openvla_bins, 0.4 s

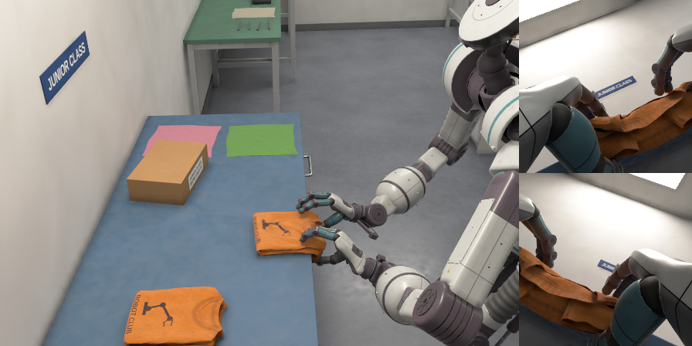R 154 150 1879, -92 38 -7, -29 -80 -53, 68, tips 21 13 154, 30 101 155, 6 102 154. L 156 229 1750, -91 11 39, 29 86 42, 66, tips 21 -14 153, 30 -100 154, 6 -101 154. Base. Camera 1892, -4 -86 -51

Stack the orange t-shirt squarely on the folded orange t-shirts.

139 126 127 127 127 131 121 128 130 128 128 124 128 128 125 128 138 126 125 128 126 131 89 128 119 128 128 134 128 128 135 128 128 128 128
